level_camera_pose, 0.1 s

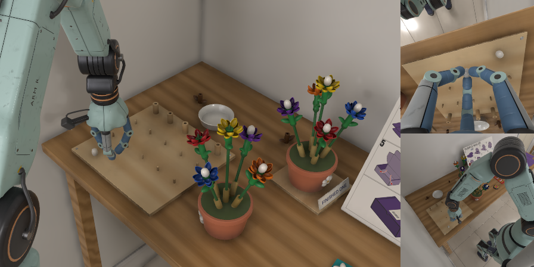R -191 809 906, 2 100 -1, 1 1 100, 9, tips 0 -14 146, 10 6 146, -11 6 146. Base. Camera 1658, 1 64 77, 100 -2 0
R452702477502600499501501600009t500500500i500500500m500500500 B500500500

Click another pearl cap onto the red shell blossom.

R459692473507600495501505600000t500505498i494497496m506496496
